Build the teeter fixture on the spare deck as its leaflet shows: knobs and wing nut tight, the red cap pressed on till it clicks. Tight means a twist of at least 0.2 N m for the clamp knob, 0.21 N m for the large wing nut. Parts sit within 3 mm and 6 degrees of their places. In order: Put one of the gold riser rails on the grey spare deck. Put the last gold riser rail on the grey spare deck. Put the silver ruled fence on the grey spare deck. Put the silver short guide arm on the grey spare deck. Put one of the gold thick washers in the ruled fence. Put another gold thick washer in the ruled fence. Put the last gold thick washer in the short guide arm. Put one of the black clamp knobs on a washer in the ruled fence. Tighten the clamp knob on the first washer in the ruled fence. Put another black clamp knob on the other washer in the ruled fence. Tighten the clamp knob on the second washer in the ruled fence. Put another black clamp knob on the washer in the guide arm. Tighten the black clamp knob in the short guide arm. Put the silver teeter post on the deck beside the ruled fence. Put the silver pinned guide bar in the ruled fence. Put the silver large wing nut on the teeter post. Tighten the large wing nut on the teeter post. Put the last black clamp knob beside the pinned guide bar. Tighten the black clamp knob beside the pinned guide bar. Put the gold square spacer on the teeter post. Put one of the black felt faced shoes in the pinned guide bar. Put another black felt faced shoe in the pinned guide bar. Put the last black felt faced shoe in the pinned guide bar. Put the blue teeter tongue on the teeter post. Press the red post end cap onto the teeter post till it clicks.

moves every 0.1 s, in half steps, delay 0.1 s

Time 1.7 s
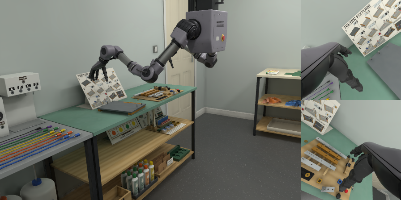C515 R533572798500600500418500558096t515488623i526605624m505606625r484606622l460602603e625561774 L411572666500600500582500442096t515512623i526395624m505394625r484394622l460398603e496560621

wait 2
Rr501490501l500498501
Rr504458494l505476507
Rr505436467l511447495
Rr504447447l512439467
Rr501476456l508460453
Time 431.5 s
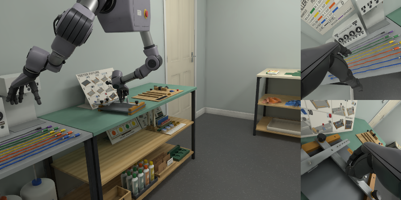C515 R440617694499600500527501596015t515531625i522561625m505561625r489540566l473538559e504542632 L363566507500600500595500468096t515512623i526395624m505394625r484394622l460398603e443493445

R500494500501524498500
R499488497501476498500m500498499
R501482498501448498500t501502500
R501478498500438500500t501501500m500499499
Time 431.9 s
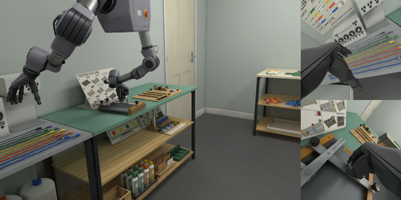C515 R440616693500600500532500595013t515533624i522561625m505560625r489540566l473538559e499543632 L363566508500600500595500468096t515512623i526395624m505394625r484394622l460398603e442493445

R501482498500424500500t500499500m500501500
R502490496500404500500m500502501
R502494495500392500500m500502501
R502496495499384502500
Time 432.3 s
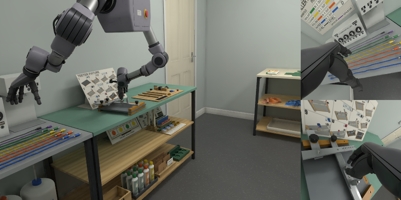C515 R440613693501600500470500595013t515532624i522561625m505560625r489540566l473538559e514538633 L363566507500600500595500468096t515512623i526395624m505394625r484394622l460398603e442493445

R503498497499392502500
R504498500499402502500
R502498501498410504500
R502498501499414502500
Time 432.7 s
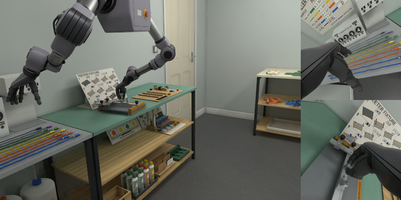C515 R441613692501600501412501548014t515532624i522561625m505561625r489540566l473538559e527529647 L363566508500600500595500468096t515512623i526395624m505394625r484394622l460398603e442493445

R503498499499414502500
R504498500498416499500
R504498502498412499500
R501496503496408498500
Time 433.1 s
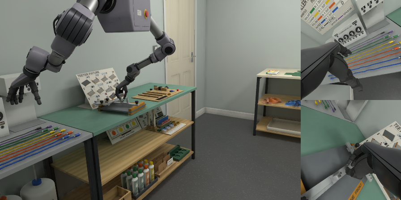C515 R442613692501600502401501486014t515532624i522561625m505561625r489540566l473538559e528521665 L363566507500600500595500468096t515512623i526395624m505394625r484394622l460398603e442493445

R501496503496402498500
R501498503497394501500
R501498503496386500500
R501498503496386498500
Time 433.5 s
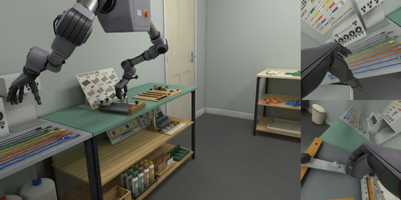C515 R443613693499600502437501422014t515532624i522561625m505561625r489540566l473538559e517520678 L363566508500600500595500468096t515512623i526395624m505394625r484394622l460398603e442493445

R498496504498408499500
R501498503499432497500
R501498503500462496500
R498500499499486497500
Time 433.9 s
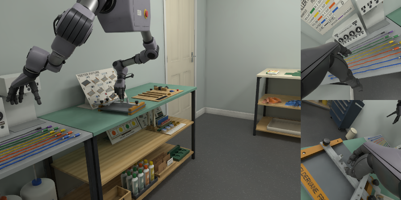C515 R443612693499600500493500400014t515532624i522561625m505561625r489540566l473538559e501529677 L363566507500600500595500468096t515512623i526395624m505394625r484394622l460398603e443493445

R500500500
hold
R500500500
R500508500
R500518500
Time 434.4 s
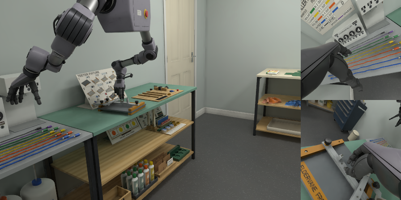C515 R443612693500600500496500400014t515532624i522561625m505561625r489540566l473538559e499530676 L363566508500600500595500468096t515512623i526395624m505394625r484394622l460398603e442493445

R500522500500502500500
R500520500500506500500
R500512500500506500500
R500504500
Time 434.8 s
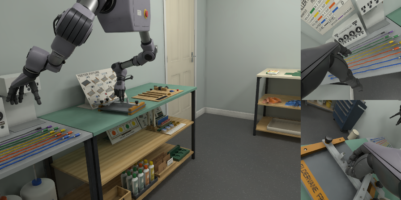C515 R443616693500600500494500400014t515532624i522561625m505561625r489540566l473538559e497531675 L363566507500600500595500468096t515512623i526395624m505394625r484394622l460398603e442493445

hold
hold
R500500500500516500500
R499502497500536500500
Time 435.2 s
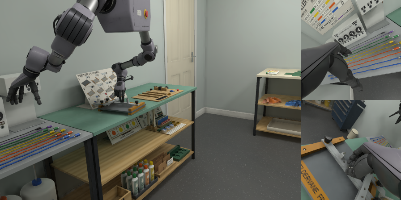C515 R442617693500600500491500400014t515532624i522561625m505561625r489540566l473538559e497531675 L363566507500600500595500468096t515512623i526395624m505394625r484394622l460398603e442493445

R502502496500554500500
R499500497500570500500
R499500497500588500500
R497500497500604500500
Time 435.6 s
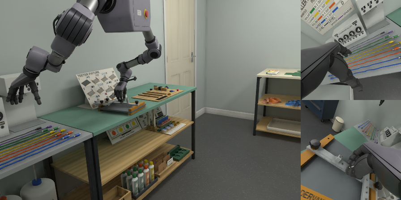C515 R442617693501600500449501414015t515532624i522561625m505562625r489540566l473538559e506527676 L363566508500600500595500468096t515512623i526395624m505394625r484394622l460398603e442493445

R497500497501608503500
R497500497501606503500t501501501
R496500498501598503500
R496500500501590503500
